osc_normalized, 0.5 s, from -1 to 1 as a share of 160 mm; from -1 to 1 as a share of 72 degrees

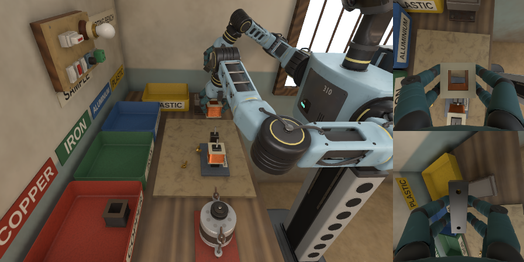R 406 -405 249, 45 -23 -86, -81 31 -50, 23, tips 19 -19 130, 19 20 131, -19 20 131, -19 -19 131. L 419 -127 183, 2 -41 -91, -100 -4 0, 48, tips 19 31 131, 19 -33 131, -19 -33 131, -19 32 131. Base. Camera 535 562 564, -7 -81 -58, -100 5 4

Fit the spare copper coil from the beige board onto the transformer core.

[0.000, 0.002, 0.001, 0.000, 0.000, 0.000, 0.85, 0.000, 0.000, 0.000, 0.000, 0.000, 0.000, 0.000, 0.000, 0.000, 0.000, 0.000, 0.000, -0.015, 0.317, -0.163, 0.001, 0.001, -0.034, 0.41, 0.000, 0.000, 0.000, 0.000, 0.000, 0.000, 0.000, 0.000, 0.000, 0.000, 0.000, 0.000, 0.000, 0.000, 0.000]
